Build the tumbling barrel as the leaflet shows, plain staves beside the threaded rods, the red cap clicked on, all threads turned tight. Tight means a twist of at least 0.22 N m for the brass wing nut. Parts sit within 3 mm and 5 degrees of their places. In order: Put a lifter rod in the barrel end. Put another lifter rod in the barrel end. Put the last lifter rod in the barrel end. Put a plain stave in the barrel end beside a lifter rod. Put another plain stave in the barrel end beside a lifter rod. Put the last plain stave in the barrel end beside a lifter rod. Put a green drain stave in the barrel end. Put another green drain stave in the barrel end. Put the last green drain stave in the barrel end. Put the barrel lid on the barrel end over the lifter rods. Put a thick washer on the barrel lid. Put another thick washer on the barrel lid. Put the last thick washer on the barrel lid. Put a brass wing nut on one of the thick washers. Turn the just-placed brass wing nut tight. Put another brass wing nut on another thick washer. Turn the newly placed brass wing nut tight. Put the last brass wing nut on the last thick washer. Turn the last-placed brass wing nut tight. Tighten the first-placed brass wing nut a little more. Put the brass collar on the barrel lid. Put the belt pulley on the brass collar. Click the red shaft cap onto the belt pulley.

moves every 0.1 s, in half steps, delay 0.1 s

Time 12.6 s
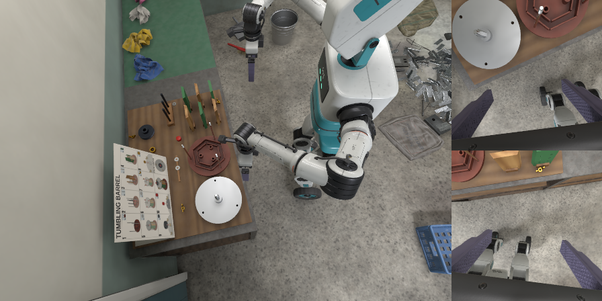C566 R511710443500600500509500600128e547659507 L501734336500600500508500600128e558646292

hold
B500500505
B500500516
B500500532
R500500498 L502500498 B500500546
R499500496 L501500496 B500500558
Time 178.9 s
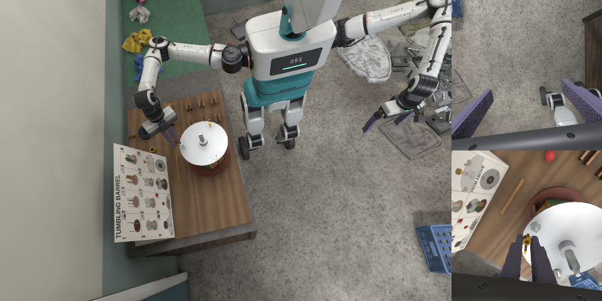C566 R424731365518596479576501565015e414680454 L644734372500600500402500478128e669646440

R499524508
R500510502
hold
hold
R500500498
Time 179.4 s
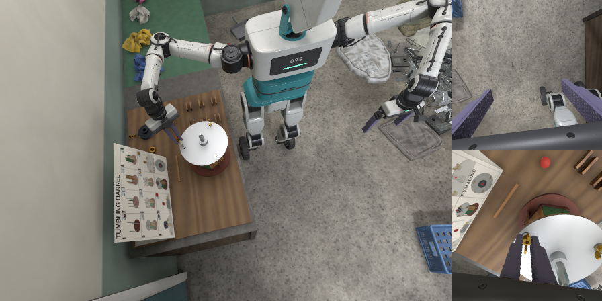C566 R424736367519596480575500566015e414679455 L644734372500600500402500478128e669646440

R503500495
R505502493
R507504493
R507504493
R507504493
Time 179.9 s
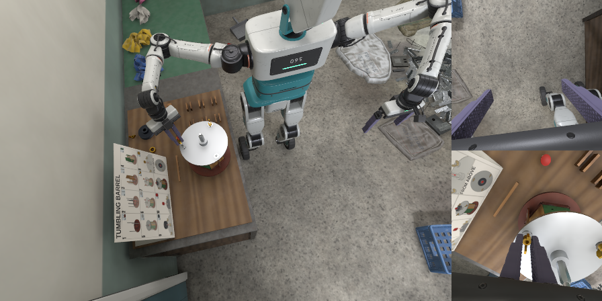C566 R426736365519596480575500566015e414679454 L644734372500600500402500478128e669646440

R507504491
R509504492
R509504492
R505506495
R502508498
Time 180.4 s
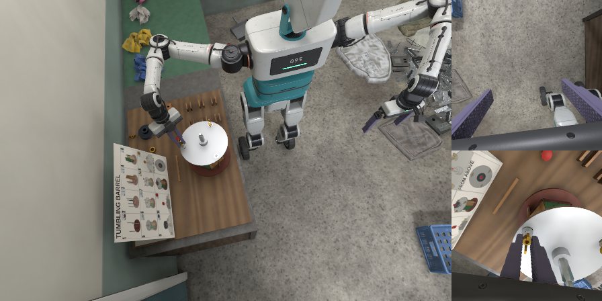C566 R427738363519596480575500566015e414679452 L644734372500600500402500478128e669645440

R500510500
R500512500
R500512500
R500510500
R500510500
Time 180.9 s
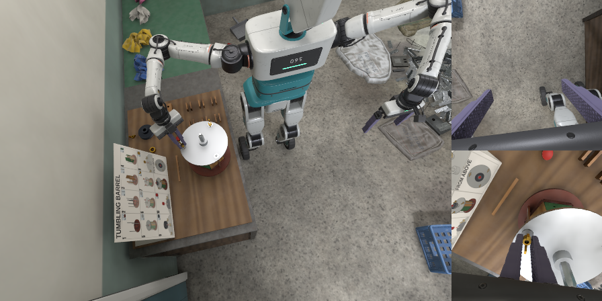C566 R427740363519596480575500566015e414679452 L644734372500600500402500478128e669645440

R500508500
R500504500
hold
hold
R500502500500500502535
hold
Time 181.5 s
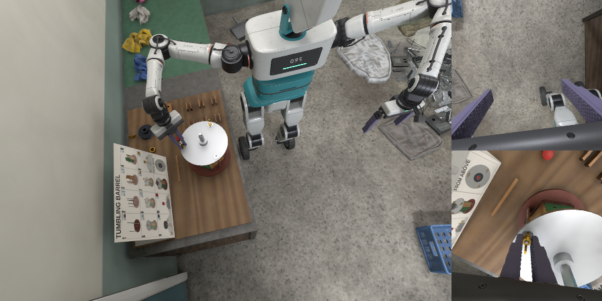C566 R428742363518596480575500566015e414679452 L644734372500600500402500478128e669645440

hold
hold
hold
hold
hold
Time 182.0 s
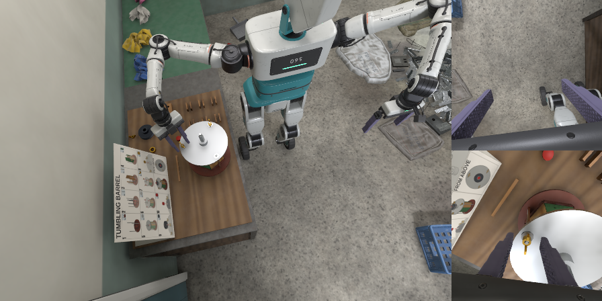C566 R428742363518596480575500566050e414679452 L644734372500600500402500478128e669646440

hold
R500498500505500503500
R498494500517500515500
R498492500526500524500
R500492500526500524500
R503494495519500519500
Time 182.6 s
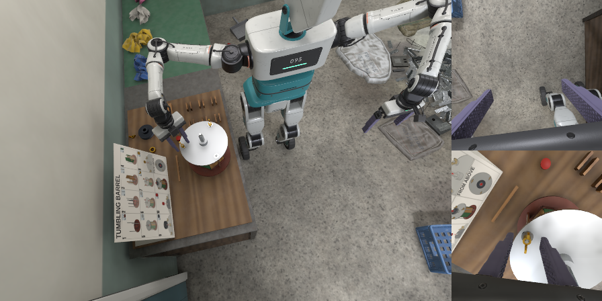C566 R427741363506600493575500567050e412679440 L644734372500600500402500478128e669645440

R511498484510500511500
R514500473
R503500469
R489500469
R479500473
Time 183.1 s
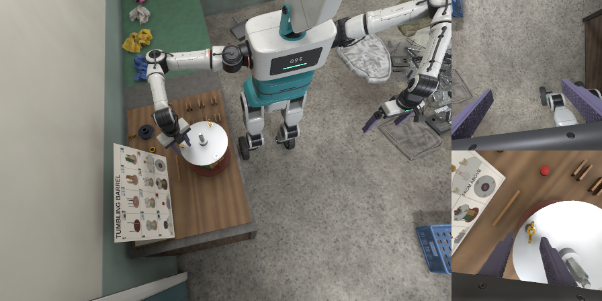C566 R429740358499600500575500567050e412681431 L644734372500600500402500478128e669645440

R474500478
R468500481500500500500
R464500490
R467502508e498502514
R469502523
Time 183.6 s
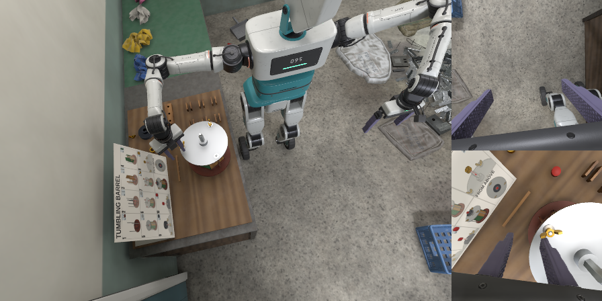C566 R421740353500600500575500566050e412682428 L644734372500600500402500478128e669646440

R472500529
R477500532
R493500534
R509500531
R521500529
